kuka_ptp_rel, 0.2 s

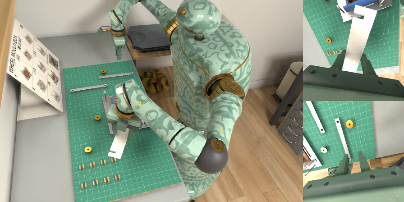R joints 145 69 -120 132 138 -105 93, 397 -291 118, 1 0 -100, -2 -100 0, 28. L joints 119 55 -90 115 135 -110 -23, 491 226 144, 10 -8 -99, -87 48 -12, 43. Torso joints 203. Base. Camera 598 775 867, -25 -67 -70, -95 29 6

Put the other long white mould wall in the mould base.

R: PTP_REL {A1 -0.67, A2 -4.03, A3 2.04, A4 -0.67, A5 1.43, A6 3.38, A7 1.18}
L: PTP_REL {A1 -1.27, A2 -3.28, A3 2.03, A4 -1.23, A5 3.03, A6 -2.90, A7 -10.80}
L: GRIP(33.3)
